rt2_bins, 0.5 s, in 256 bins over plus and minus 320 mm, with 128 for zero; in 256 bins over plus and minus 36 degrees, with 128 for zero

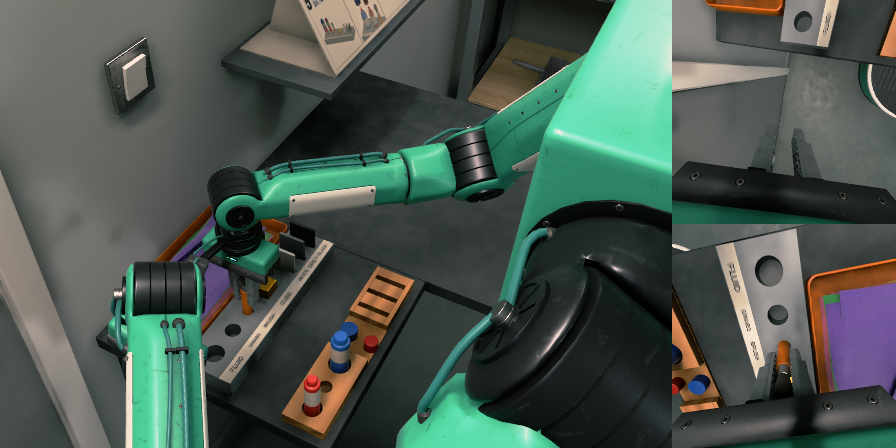R 566 -71 71, -1 0 -100, 100 1 -1, 15. L 535 178 175, 26 -1 -96, -96 1 -26, 20. Base. Camera 102 526 947, 33 -64 -69, -88 -47 2

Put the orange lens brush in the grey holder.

0 128 128 123 128 128 128 254 128 128 128 128 128 128 208 128 128 128
